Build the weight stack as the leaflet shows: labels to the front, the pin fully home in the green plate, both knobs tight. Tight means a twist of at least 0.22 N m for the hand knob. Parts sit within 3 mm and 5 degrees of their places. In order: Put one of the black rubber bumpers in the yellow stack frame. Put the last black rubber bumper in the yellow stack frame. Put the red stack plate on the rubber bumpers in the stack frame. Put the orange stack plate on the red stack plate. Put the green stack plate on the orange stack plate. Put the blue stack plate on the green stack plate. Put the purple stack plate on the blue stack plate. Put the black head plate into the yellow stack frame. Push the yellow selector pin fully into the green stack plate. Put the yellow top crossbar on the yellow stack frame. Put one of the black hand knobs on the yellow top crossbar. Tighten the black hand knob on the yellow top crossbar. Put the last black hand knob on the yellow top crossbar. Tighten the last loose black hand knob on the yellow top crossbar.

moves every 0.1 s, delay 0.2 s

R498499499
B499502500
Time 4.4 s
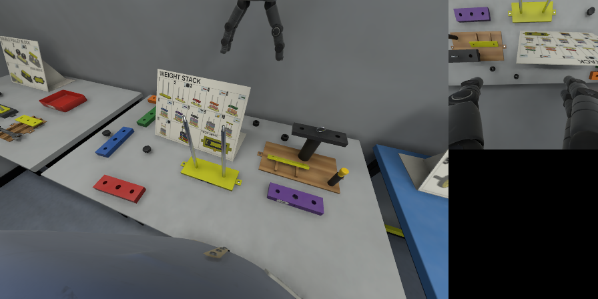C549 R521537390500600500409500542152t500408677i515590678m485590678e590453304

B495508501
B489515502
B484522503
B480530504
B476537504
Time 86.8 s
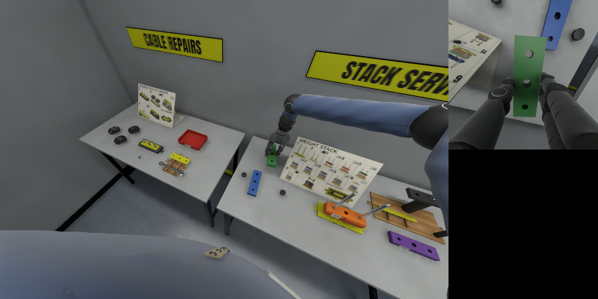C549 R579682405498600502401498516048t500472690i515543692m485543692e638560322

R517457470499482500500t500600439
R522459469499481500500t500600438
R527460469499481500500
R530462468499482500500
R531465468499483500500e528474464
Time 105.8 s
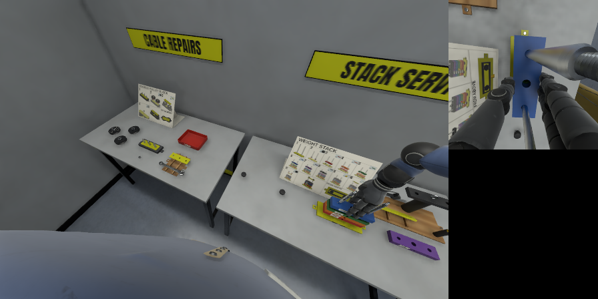C549 R659686323498600493458492410048t500471690i515542692m485541692e691545240

Rt500601437e500501501
Rt500600439
Rt500601437
Rt500600439
Rt500566477i500486499m500478498
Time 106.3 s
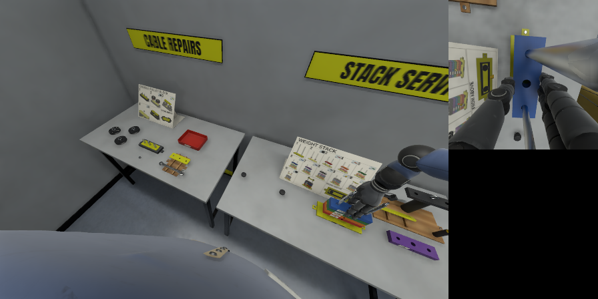C549 R659688323498600493458493410048t500471690i515542692m485542692e691546241

Rt500530495i500503500m500499500
Rt500493500i500521496m500520496
Rt500447494i500530492m500539489
Rt500437490i500532490m500537489
Rt500449488i500527491m500522492
Rt500472490i500518493m500511494
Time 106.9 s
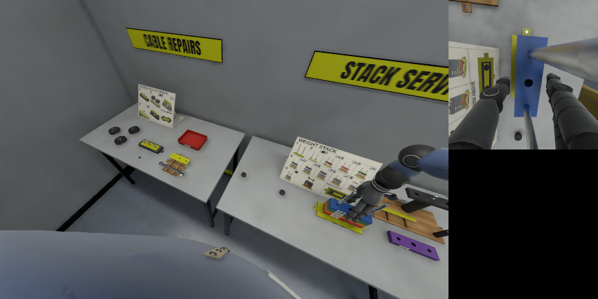C549 R659687323498600493458493410098t500448689i515564689m485572686e691546240

Rt500487494i500515492
Ri500513493
R499494499t500507499i500500494m500494499
R499485499t500512500i500493497m500489500
R500476497t500513500i500492499m500489500
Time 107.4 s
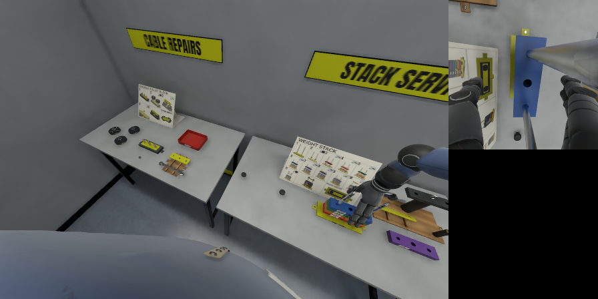C549 R659687323498600492458492410152t500408676i515587680m485589678e691546241

R504471495t500510499i500490499m500490499
R512470491500500501500t500507500i500489500m500490500
R522472484t500506500i500489500m500489500
R531479479500499501500t500506500i500489500m500488500e504492467
R538489477t500507500i500489500m500489500e503496469
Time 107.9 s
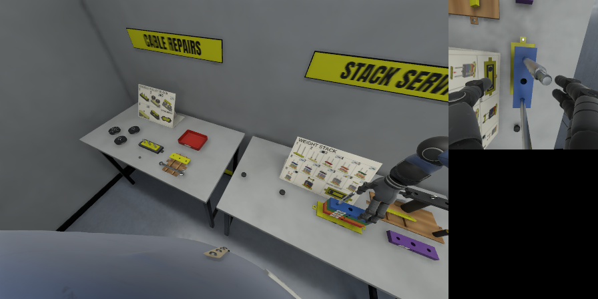C549 R664674320497600493458493410122t500426677i515571678m485571678e692541234

R542498478500500500500t500507500i500489500m500489500e502502473
R542506479500500499500t500508500i500496500m500495500e502506476
R541512480t500508500i500496500m500496500e501507483
R541516481500500498500t500509500
R541519482501500498500t500501500i500495500m500495500
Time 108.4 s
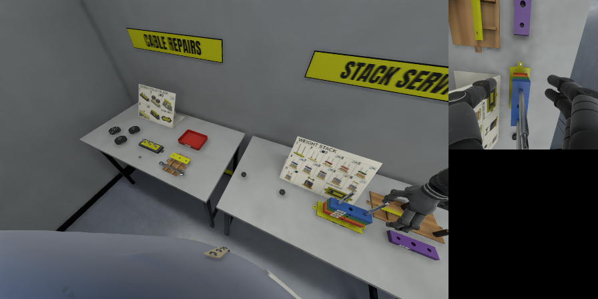C549 R687672308497600494459493409098t500437677i515557678m485557678e693540217

R540520482t500499500i500499500m500499500
R538522482t500499500i500499500m500499500
R538522482501500498500t500509500i500494500m500494500e501508496
R538523482t500503500i500501500m500501500
R537525482501500499500t500504500i500498500m500498500
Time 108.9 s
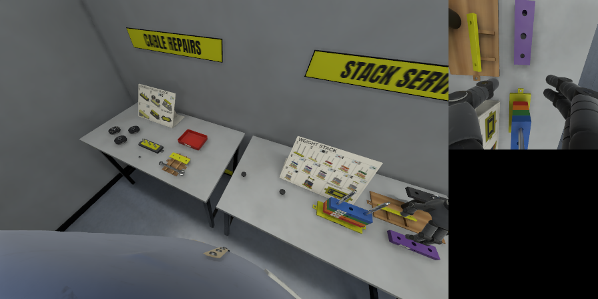C549 R710684299497600494459494409091t500440677i515554678m485554678e694545210

R533525483502500499500t500499500i500503500m500504500
R528523486e499521498
R519519489e500526498
R510514493m500501500e500521501
R504508497
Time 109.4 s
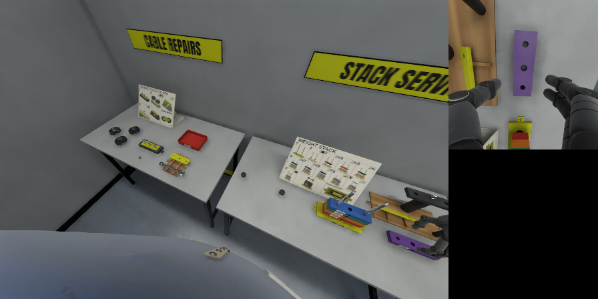C549 R729699290498600496459495409087t500445677i515554678m485554678e694552209

hold
hold
hold
hold
hold
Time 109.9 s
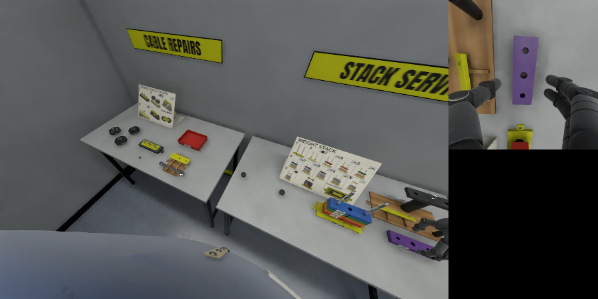C549 R731703289499600496459496409087t500445677i515554678m485554678e694557208

R499506496
R500513493
R500517493
R500517496501500500500
R499514498
R498511499
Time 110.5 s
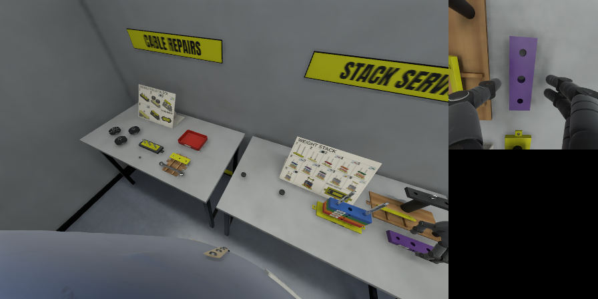C549 R732709287498600496459496409087t500445677i515554678m485554678e694560209

R498505500
R499500499
hold
hold
hold
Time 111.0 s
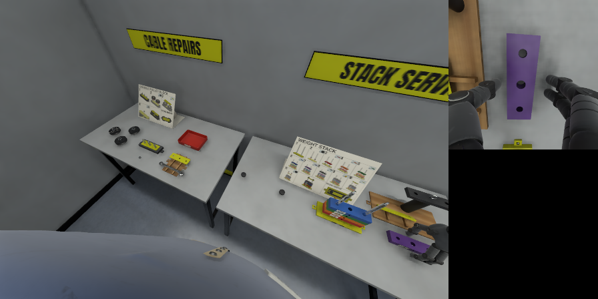C549 R732714287498600497459496409087t500445677i515554678m485554678e693562210

hold
R499498500
R499497501
hold
hold
hold
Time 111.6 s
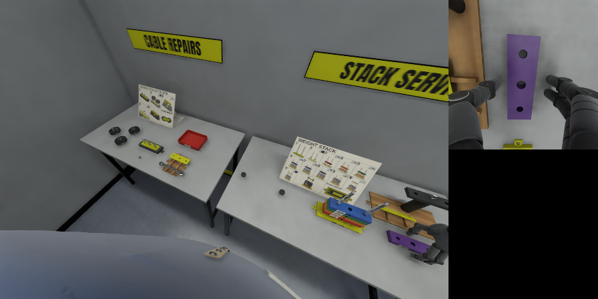C549 R732714287498600497459497409087t500445677i515554678m485554678e693562210

Rt500505502i500498501m500498501
Rt500525506i500489506m500489506
Rt500553504i500474510m500474510
Rt500575492i500465509m500465509
Rt500583476i500467504m500467504
Rt500573472i500467500m500467500
Rt500572465i500460498m500460498
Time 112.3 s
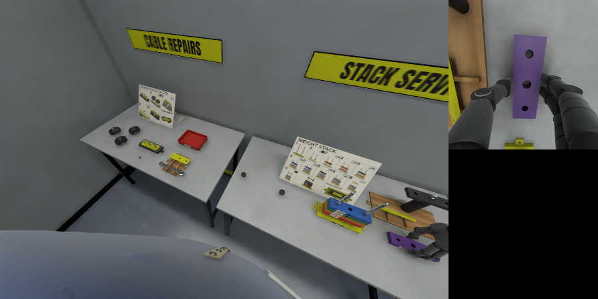C549 R732713288498600497459497409050t500474687i515546689m485546689e693562210

Rt500571462i500452498m500451498
Rt500574457i500444497m500444496
R498499495t500577452i500439495m500438495
R498491496t500577453i500434493m500434493
R497480497t500580449i500430491m500429491
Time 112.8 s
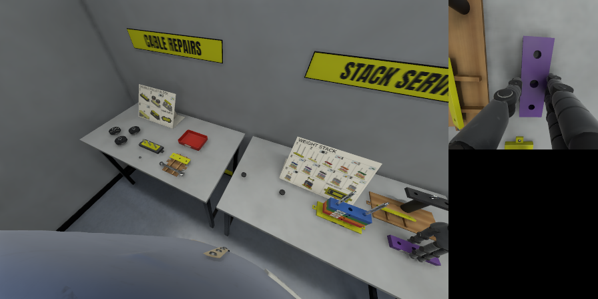C549 R733713288498600496459495409049t500487688i515558690m485558690e694562212

R494468500t500580450i500426488m500425488
R488457505t500583447i500423486m500422485e501484493
R482450508t500584448i500421483m500420483
R479447511t500588444i500420480m500419480
R479447511t500591445i500422479m500421479
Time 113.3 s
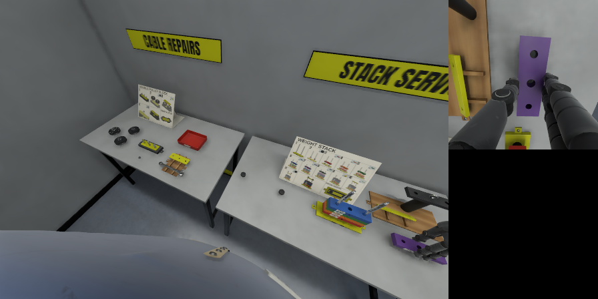C549 R729703287499600498459497409048t500480689i515551691m485551691e692556204

R479447511499500501500t500596441i500425478m500425478
R481446510t500598443m500427477e500485497
R481446510500500501500t500601440e499485500
R480446511t500602441e500487499
R479446512t500604438e500487504
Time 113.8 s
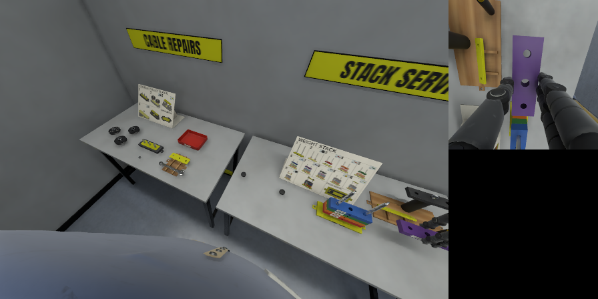C549 R719676293499600498459498409048t500468690i515539692m485539692e693549196

R478447513499501500500t500604440
R475450515500501500500t500605437
R471452517t500604439
R466457518t500605437e500484516
R461464520t500604439e500480520
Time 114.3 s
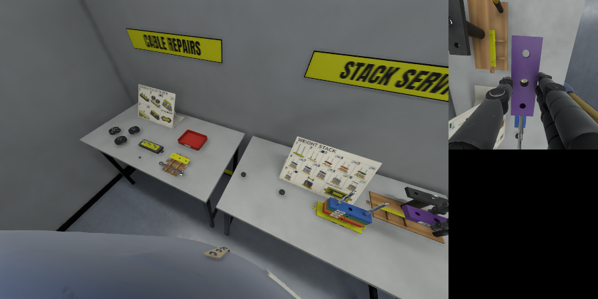C549 R708650299500600500458500409048t500466690i515537692m485537692e692542195

R457471523500500500500t500603440e499475524
R454478524t500603441e498469526
R453485523t500605438e497471529
R452490522t500605436e497480531
R453497521t500604440e498490530
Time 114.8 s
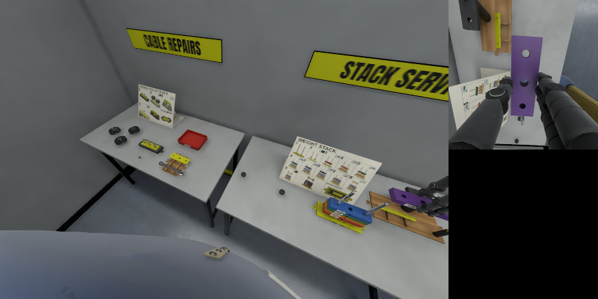C549 R686635310500600500458500409048t500466690i515537692m485537692e692530204

R456502520500500500500t500603440e498495531
R464506516t500602442
R475509511t500606436
R486509506t500605436
R494508501t500604439
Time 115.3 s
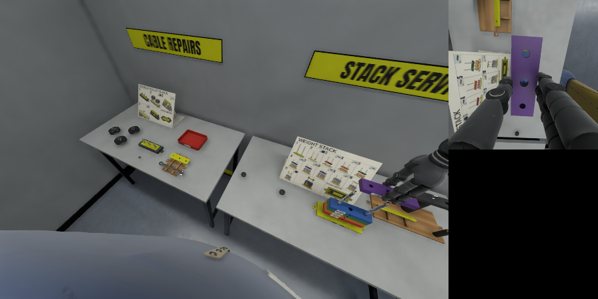C549 R663637321500600500458500409048t500466690i515537692m485537692e691523221

R498504499t500605438
Rt500602442
R497495500t500603440
Rt500605437
R498494500t500605438
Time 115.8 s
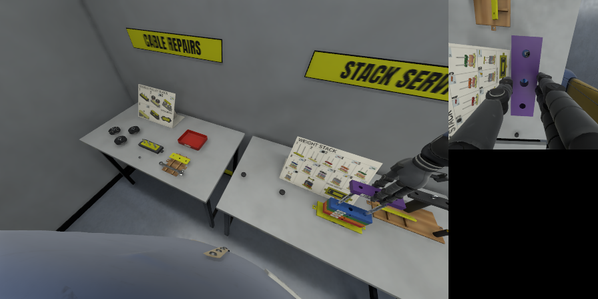C549 R660643322500600500458500409048t500466690i515537692m485537692e691526224

Rt500604439
Rt500602442
Rt500605437
hold
R497495498t500603441
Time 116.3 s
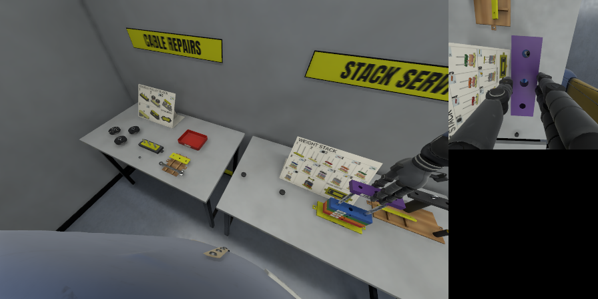C549 R660643322500600500458500409048t500466690i515537692m485537692e691526224

R495498495500501500500t500602441
R495502495t500606435
R497505497t500604439
R498506499t500603440
R498506500t500603441e500502503
R498503500t500605438
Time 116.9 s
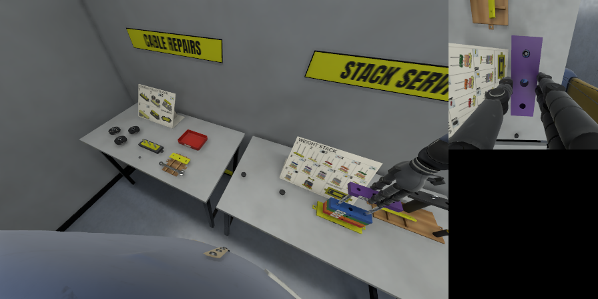C549 R659646321499600500457500410048t500466690i515537692m485537692e691528224

Rt500605436
R498494499t500603440
hold
Rt500606434
R499499500t500605438
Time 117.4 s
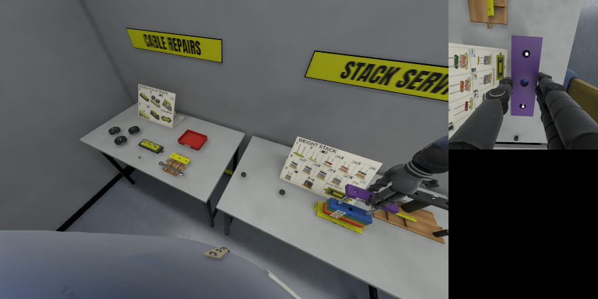C549 R659650321499600500457500410048t500466690i515537692m485537692e691528225

R499508500499500500500
R499521500498500500500t500602442
R499533501497500501500t500603440
R500538501497500502500t500602441e499516520
R500538501497500501500t500605438e499514519
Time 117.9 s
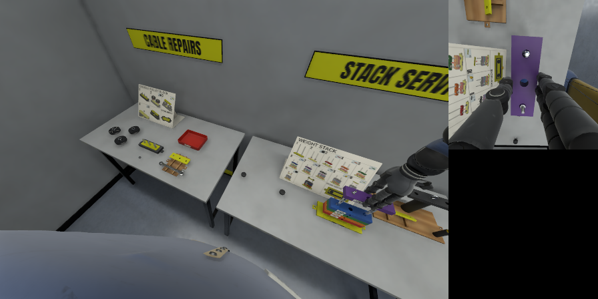C549 R659657321499600498457498410048t500466690i515537692m485537692e691531228

R499531500t500605436e499513514
R499522500500500500500t500603440
R500513500500500500500
R499508500t500606435
R499503500t500605438
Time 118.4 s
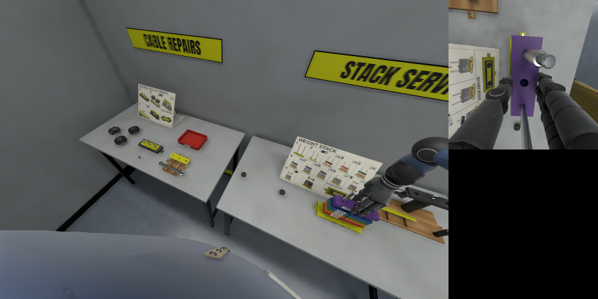C549 R659678321497600494457493410048t500466690i515537692m485537692e691539237

Rt500603441
Rt500602442
Rt500602441
Rt500605437
Rt500571476i500483498m500482498
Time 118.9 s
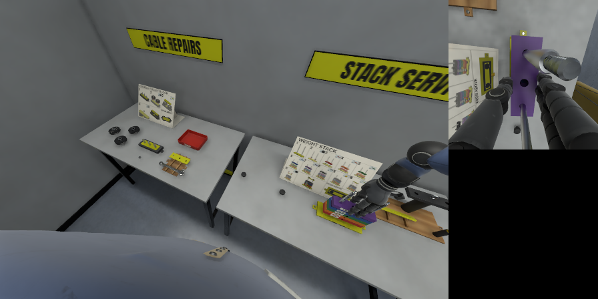C549 R659681322497600494457493410048t500466690i515537692m485537692e691541238

Rt500533495i500502499m500502499
Rt500498500i500521497m500526496
Rt500451494i500537490m500536491
R496496494t500436487i500542487m500537489
Rt500454490i500531490m500524492
Rt500474490i500515493m500515493
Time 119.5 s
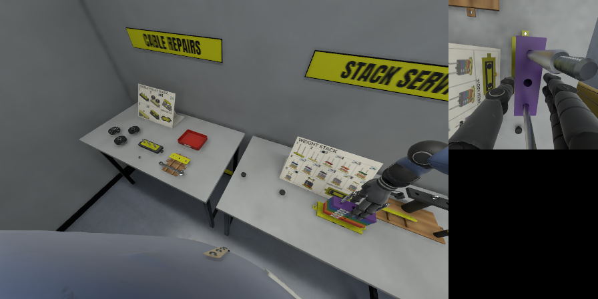C549 R659681322497600494457494410076t500461690i515559689m485561689e691540237

Rt500489495i500505497
Ri500502499
R499494499t500506499i500493500m500494499
R498485499t500512500i500488500m500488500
R501480498t500512500i500489500m500489500
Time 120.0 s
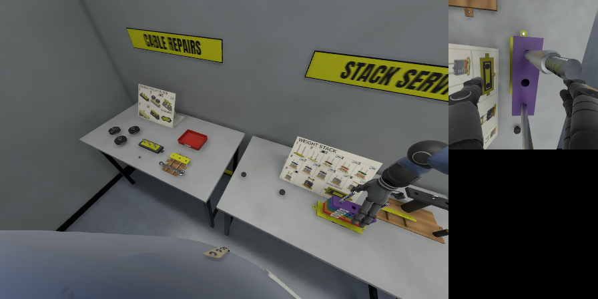C549 R660681322497600494457493410152t500409677i515590678m485589678e691541238

R508481495t500509499i500490499m500489499
R518482493500500501500t500506500i500496500m500496500
R530481490500500502500t500505500i500496500m500496500e503494477
R539479489500500502500t500496500m500498500e502492477
R544479491500500502500t500503502i500492501m500491501
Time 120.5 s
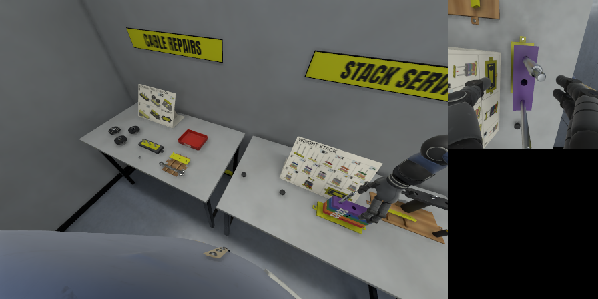C549 R664672320496600494457493410126t500425677i515574678m485573678e692537232

R547479495t500502500i500498500m500499500
R549479499500500501500t500508501i500495501m500495501
R549482503t500501498i500501499m500503499
R549486507t500502500i500498500m500498500e498493514
R549490511t500498499i500502499m500503499
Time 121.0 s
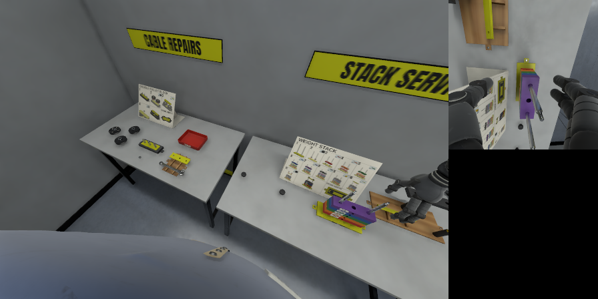C549 R690662317492600495458492410118t500429678i515569679m485568679e693534221

R550492514500500497500
R549496515
R549499515501500497500
R549503514502500496500
R549505513502500496500
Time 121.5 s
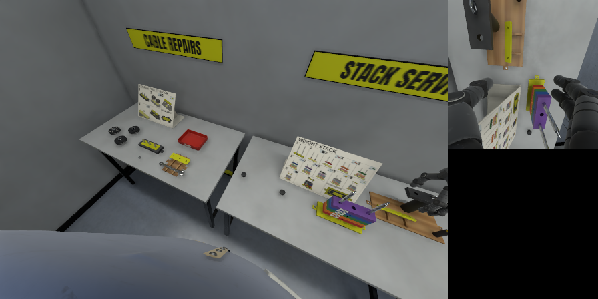C549 R718657324492600494458492410119t500428677i515570678m485570678e691532231

R549508512502500496500
R549511511502500496500
R545514508502500496500e493529536
R539516505502500496500
R529517502502500497500
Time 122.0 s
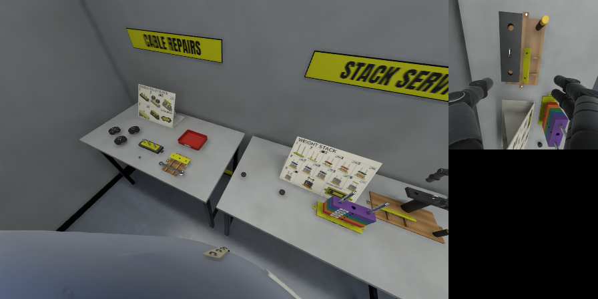C549 R747662331496600497458496410120t500428677i515570678m485570678e688538249

R515514501e492528523
R505509500e494523514
R500504498e497516509
Re496510509
hold
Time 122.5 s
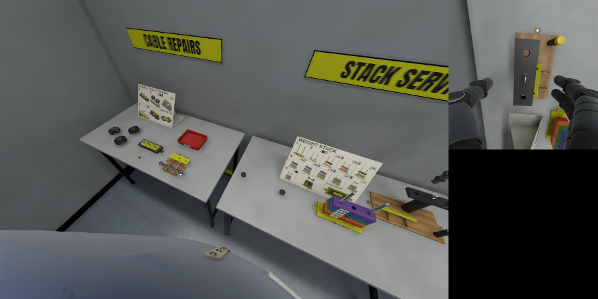C549 R761669332499600499458499409120t500428677i515570678m485570678e685549259

R497499499500500499500
hold
hold
R498498499
hold
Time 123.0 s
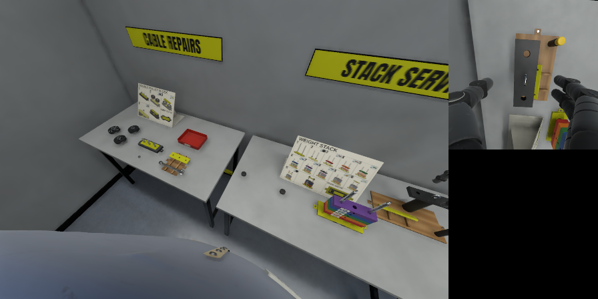C549 R761669333500600500458500409120t500428677i515570678m485570678e685548258

R497498498
hold
R497498498
hold
hold
hold
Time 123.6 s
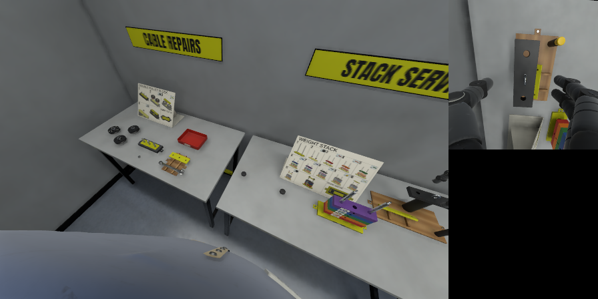C549 R761669333500600500458500409120t500428677i515570678m485570678e685548258

R498506500
R499513502
R499517502
R498517500
R497515499
R497510499
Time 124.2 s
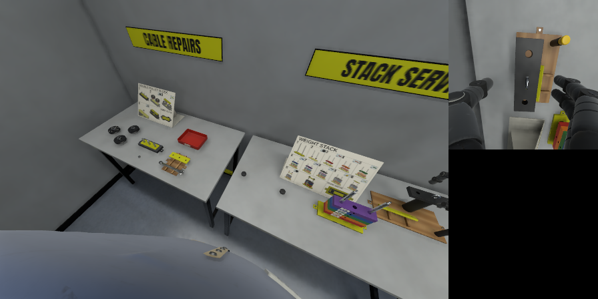C549 R762674333500600499458499409120t500428677i515570678m485570678e684552261

R498505498
hold
hold
hold
Rt500506502i500498502m500497502
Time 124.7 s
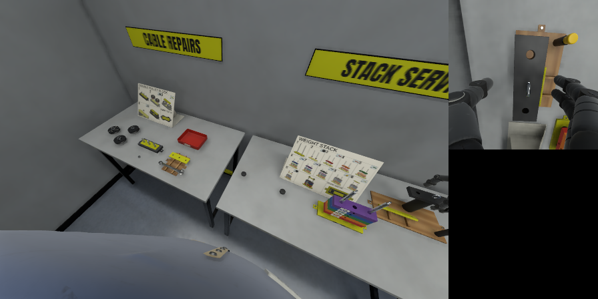C549 R762680334500600500458499409120t500428677i515570678m485570678e684555262

Rt500534509i500480506m500484507
Rt500565507i500462511m500466511
Rt500588493i500450509m500448508
Rt500586474i500460505m500460505
Ri500466500m500469501
R496502496500501500500t500572466i500462498
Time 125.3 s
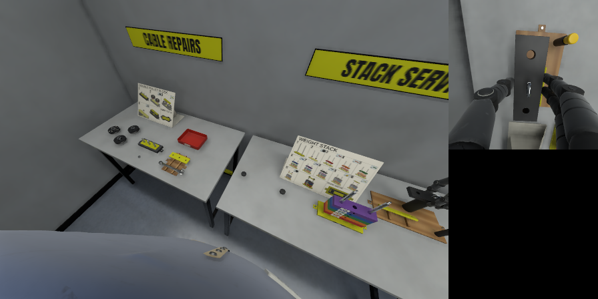C549 R762680334500600500458500409050t500476688i515548689m485548689e684555262

Rt500574463i500456497m500463499
Rt500579457i500451496m500457498
R495499494t500583452i500447495m500452497
R495492495t500585449i500443493m500448495
R496484495t500585451i500439491m500445494
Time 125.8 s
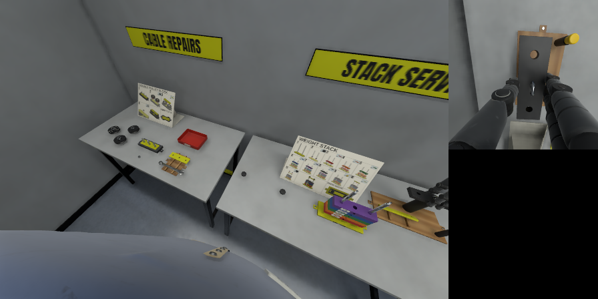C549 R762679334500600500457500410049t500481689i515552691m485553691e683555262

R496475495t500587447i500435489m500441492
R496465495i500431487m500437490
R496458496t500588446i500428485m500433488
R496456498t500590445i500425483m500430486
R497457499t500592442i500424481m500429485
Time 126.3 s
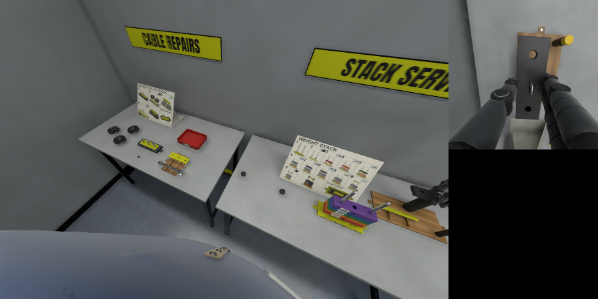C549 R761672333501600501457501410049t500478689i515550691m485550691e684549256

R498460499t500592444i500424480m500430484
R498461499t500596440i500426479m500432483
R496464499t500597442i500426478m500432483
R492470499t500598439m500432482
R482477498t500598440m500432482
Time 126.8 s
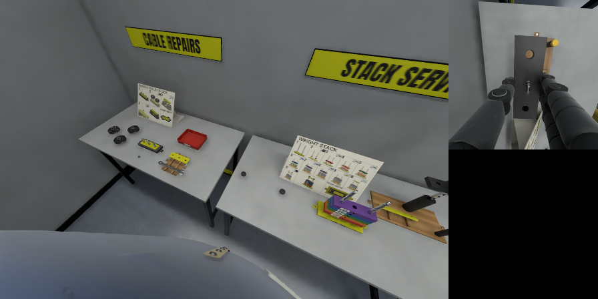C549 R761653333500600501457501410049t500472690i515543692m485544692e685539254

R469483498t500600437
R458485499t500600439i500427478e503490485
R450483501499500501500t500600437
R446482503t500599439
R446482504t500600437
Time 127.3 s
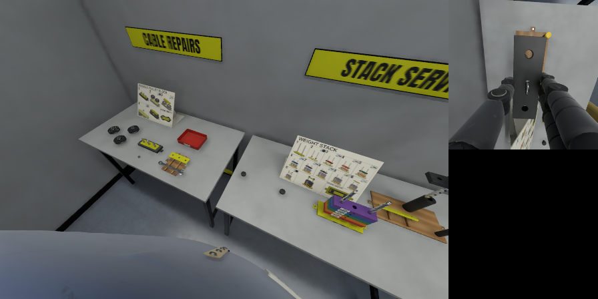C549 R749644333501600500457501410049t500471690i515542692m485542692e687531243

R447483504t500600439
R447482506t500600437
R447482506t500600438e499494501
R446482506e497486504
R446482505t500600439e495480506
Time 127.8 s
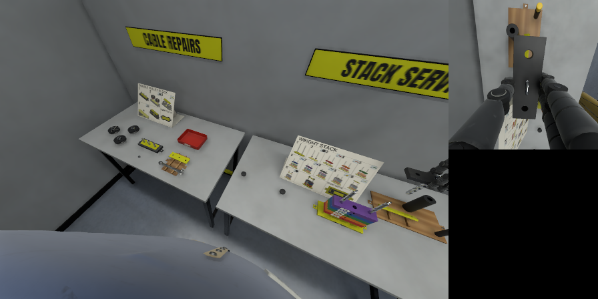C549 R721637335501600500457501410049t500471690i515542692m485542692e689527233

R445483503t500600438e496486505
R445486499e499495500
R446490494e500498498
R448494488
R449498483t500601437
